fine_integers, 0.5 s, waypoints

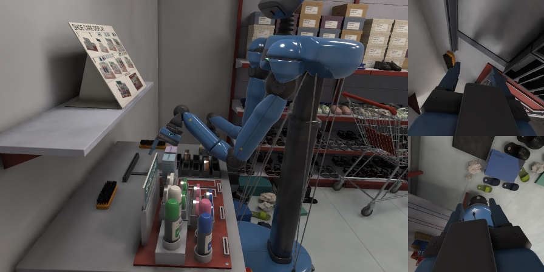R 295 -484 688, 1 0 -100, -79 -62 -1, 59. L 547 140 906, 39 47 -79, -88 -6 -47, 70. Base. Camera 381 1239 1421, -2 -94 -35, -100 0 5
29477,-48429,68769,-28168,13727,-110,5949,54704,13954,90635,-19143,15864,-54,7044,0,0,0

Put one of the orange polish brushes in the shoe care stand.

29480,-48428,68707,-28169,13726,-109,5949,68417,24814,89492,-19321,17649,4717,7044,4,7,2
